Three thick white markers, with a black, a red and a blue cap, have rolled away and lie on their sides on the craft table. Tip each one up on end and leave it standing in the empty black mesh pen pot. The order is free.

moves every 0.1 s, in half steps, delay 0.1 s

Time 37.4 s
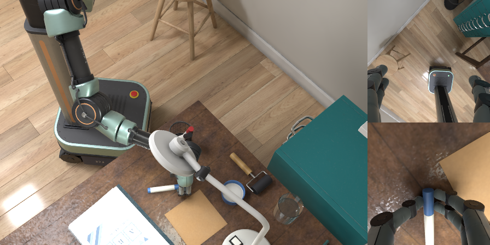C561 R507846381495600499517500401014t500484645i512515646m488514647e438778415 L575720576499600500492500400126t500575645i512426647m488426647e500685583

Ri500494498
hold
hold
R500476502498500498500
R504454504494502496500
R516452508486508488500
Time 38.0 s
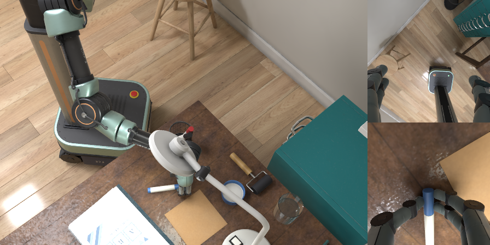C561 R507843381496600498517499401013t500485645i512515646m488514646e436777414 L576720576499600500492500400126t500575645i512426647m488426647e500685583

R528464516480514482500
R534470517478518478500
R536470517478520476500
R536468515480520474500
R532466515482520474500
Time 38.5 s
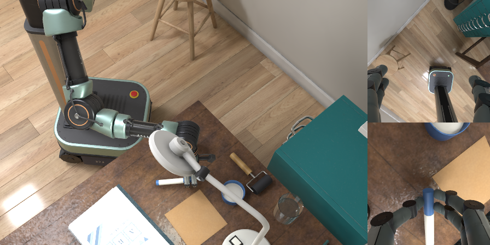C561 R516834384512597479500479402013t500485645i512515646m488514646e431779415 L575720576499600500492500400126t500575645i512426647m488426647e500686583

R530462515482522474500
R526458516482522474500
R524456518482520474500
R520458524480518474500
R515458532478516476500
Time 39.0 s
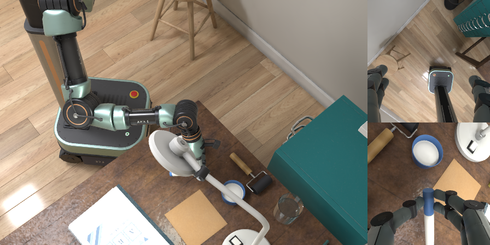C561 R524825387527588461477466409013t500485645i512515646m488514646e429783418 L575720576499600500492500400126t500575645i512426647m488426647e500686583

R509456538476514476500
R501452544474510474500
R491450548474508474500
R481446546476510474500
R473444544478512472500
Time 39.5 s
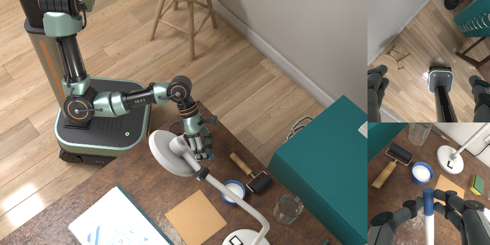C561 R526811398540567437456454423013t500485645i512515646m488514646e424794433 L575720576499600500491500400126t500575645i512426647m488426647e500686583

R463442541479514470500
R457444537481516470500
R454452529487516468500
R454458523491516466500
R458468519497514466500
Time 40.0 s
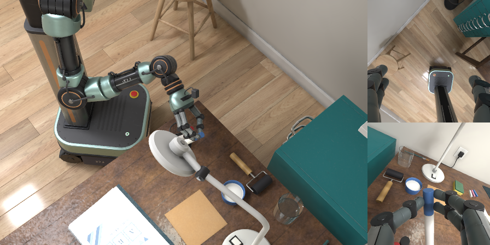C561 R517798407546546424436458436013t500485645i512515646m488514646e415799446 L575720576499600500492500400126t500575645i512426647m488426647e500686583

R466476519501510466500
R474482516505506464500
R478484514507504464500
R478480512507504466500
R480476512505504470500
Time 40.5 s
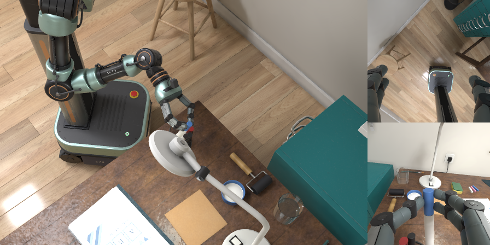C561 R509791411552531421421483442013t500485645i512515646m488514646e403800454 L575720576499600500492500400126t500575645i512426647m488426647e500686583

R488484508504502482500
hold
R498498500
R498498500498500500500
hold
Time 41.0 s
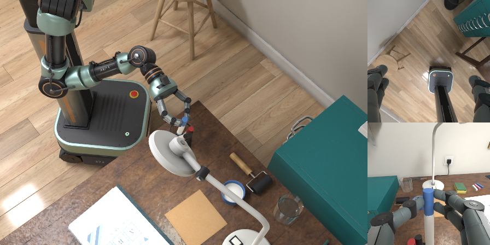C561 R506788413555526421418497443013t500485645i512515646m488514646e399800456 L575720576499600500492500400126t500575645i512426647m488426647e500686583

hold
R496522504
R492546506
R488566510
R488576514
